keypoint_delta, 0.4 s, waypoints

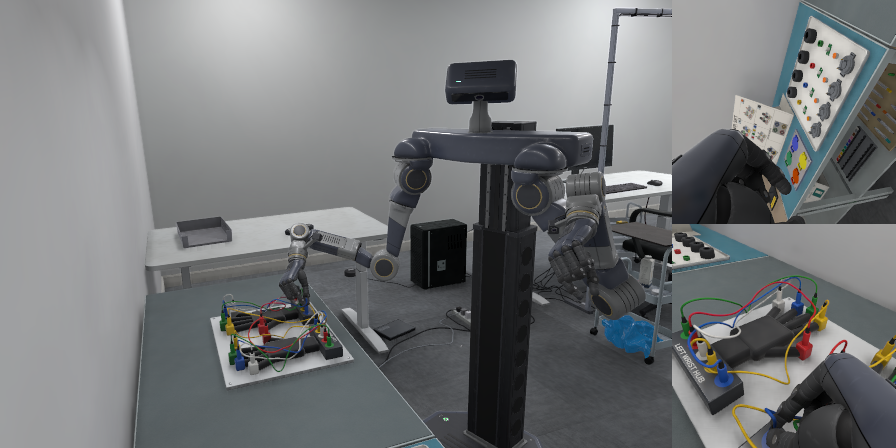R -124 613 1414, 39 86 -34, -65 0 -76, 0, tips 15 39 125, 17 53 126, 7 44 69, -10 40 62, -21 39 55. L 462 376 870, 23 77 -60, 93 0 36, 11, tips 15 -28 124, 15 -66 126, 6 -43 74, -10 -40 66, -22 -39 60. Base. Camera 1451, -1 25 97, 100 4 0

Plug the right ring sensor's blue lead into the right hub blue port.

R502512501501499499501499499t502523490i503476489m500500494r500501496l500501496 L498500500505500502497500498t500499500i500500500m500500500r500500500l501500499 B501499500
